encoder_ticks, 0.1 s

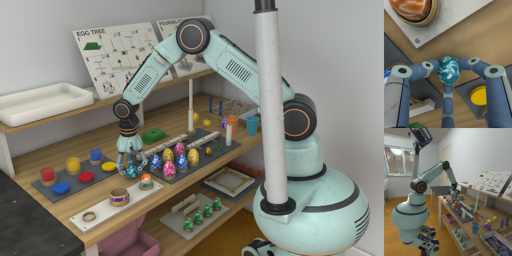R joints -24 40 92 -7 39 0, 468 227 23, 0 0 -100, 87 50 0, 39, tips 0 -26 146, 25 14 146, -24 14 146. Torso joints 210. Base. Camera -432 883 679, 62 -68 -41, -74 -67 0
1770,2505,3096,1967,2489,2043,39,0,-26,146,25,14,146,-24,14,146,210,0,0,2048

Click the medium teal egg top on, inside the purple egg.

1762,2464,3113,1969,2514,2047,24,0,-20,144,18,10,143,-16,9,143,210,0,0,2048
